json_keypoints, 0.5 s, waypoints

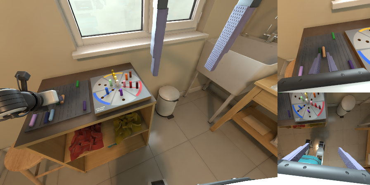R 342 -147 324, 0 0 -100, 0 -100 0, 128. L 544 346 61, 69 17 -71, 24 -97 0, 24. Base. Camera 150 -12 450, 70 -10 -71, -15 -99 0
{"right": {"points": [342.5, -147.1, 444.1, 342.4, -73.0, 324.2, 342.4, -221.0, 324.0]}, "left": {"points": [462.1, 325.7, 145.4, 549.8, 324.6, 60.6, 539.1, 367.7, 60.6]}, "base": [0.0, 0.0, 0.000]}

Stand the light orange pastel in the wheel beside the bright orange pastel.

{"right": {"points": [342.5, -147.1, 444.0, 342.5, -73.1, 324.0, 342.5, -221.1, 324.0]}, "left": {"points": [489.5, 334.3, 153.2, 536.3, 322.7, 41.1, 526.0, 365.9, 41.1]}, "base": [0.1, 0.0, 0.000]}
